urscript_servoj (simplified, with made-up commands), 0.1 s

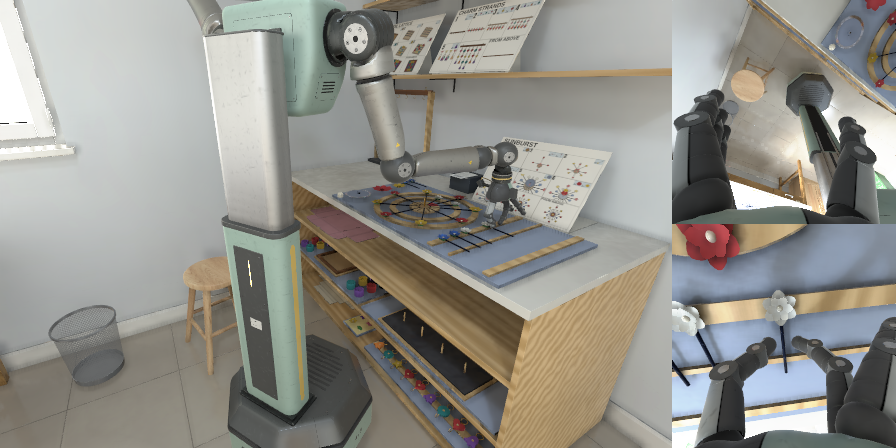R joints 10 7 39 85 19 -92 -29, 436 -554 851, 9 -4 -100, 87 -48 10, 17, tips 0 -18 145, 23 102 130, 0 17 147, -23 103 129. L joints 161 52 -139 121 -84 39 -127, 411 330 1315, 0 0 -100, 0 -100 0, 126, tips 0 76 145, 23 -74 147, 0 -74 147, -23 -74 147. Torso joints 888. Base. Camera -786 -691 1308, 78 50 -38, 54 -84 -2
right: servoj([0.1761, 0.1277, 0.6768, 1.4810, 0.3274, -1.6037, -0.5070])
right: rq_move(220)
right: set_thumb([0.000, -0.018, 0.145])
right: set_index([0.023, 0.102, 0.130])
right: set_middle([0.000, 0.017, 0.147])
right: set_ring([-0.023, 0.103, 0.129])
left: servoj([2.8166, 0.9080, -2.4209, 2.1135, -1.4622, 0.6807, -2.2127])
left: rq_move(0)
left: set_thumb([0.000, 0.076, 0.145])
left: set_index([0.023, -0.074, 0.147])
left: set_middle([0.000, -0.074, 0.147])
left: set_ring([-0.023, -0.074, 0.147])
set_torso([0.888])
set_base([0.000, 0.000, 0.0000])

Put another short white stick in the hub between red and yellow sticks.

right: servoj([0.1760, 0.1266, 0.6776, 1.4765, 0.3280, -1.5975, -0.5059])
right: rq_move(223)
right: set_thumb([0.000, -0.016, 0.145])
right: set_middle([0.000, 0.014, 0.147])
right: set_ring([-0.023, 0.103, 0.128])
set_base([0.000, 0.000, 0.0003])
